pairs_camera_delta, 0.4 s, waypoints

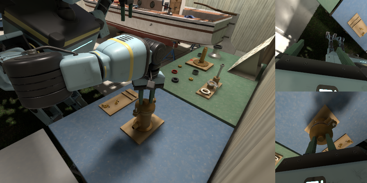R 33 36 588, -5 79 60, -97 10 -21, 31. L -66 -455 884, -5 80 60, -30 56 -77, 110. Base. Camera 536, 5 -80 -60

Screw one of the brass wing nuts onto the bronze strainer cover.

R: position x=+0 y=-5 z=-4 rotation rx=+0.1 ry=+0.0 rz=-0.1 grip=+6 | L: position x=+0 y=+0 z=+0 | base forward=+0 left=+0 turn_left=+0.0
